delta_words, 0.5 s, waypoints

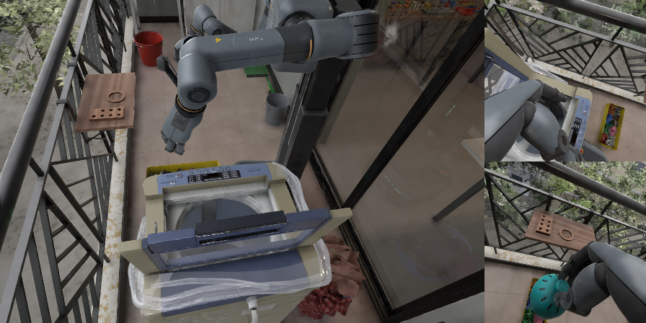R -189 731 1131, 10 97 -20, -98 14 15, 17, tips 16 28 123, 25 63 125, 6 61 124, -14 43 56. L -114 529 544, 4 70 71, 48 -64 60, 96, tips 17 11 122, 29 -103 124, 6 -105 125, -18 -105 121. Base. Camera 1770, 7 77 63, 100 -9 0

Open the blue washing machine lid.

R right 10 near 59 tipnear 5 ccw 1 tipright 2 close 15t502519494i499491497m500491496r500499501 L left 35 down 59 away 99 tipaway 14 cw 16 tipleft 6 close 1t500500500i500499499m500500500r500500500 B500500500
